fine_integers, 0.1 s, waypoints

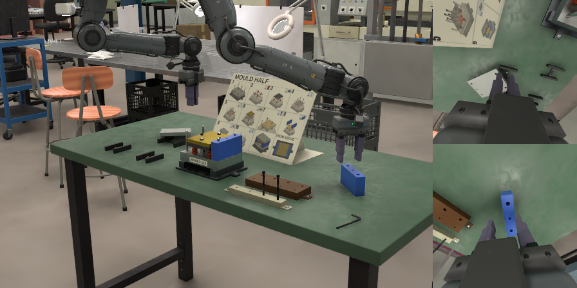R 439 -460 100, 0 0 -100, 93 -37 0, 46. L 301 200 170, 0 0 -100, -94 -34 0, 14. Base. Camera -747 -1575 622, 52 80 -29, 84 -55 -2
43885,-46029,9959,-25964,-17604,15,4564,30082,19972,16993,-25714,18031,6,1363,0,0,0

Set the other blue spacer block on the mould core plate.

44455,-46935,9790,-26327,-17132,-63,4564,30079,20001,16995,-25676,18068,28,1363,2,-31,4
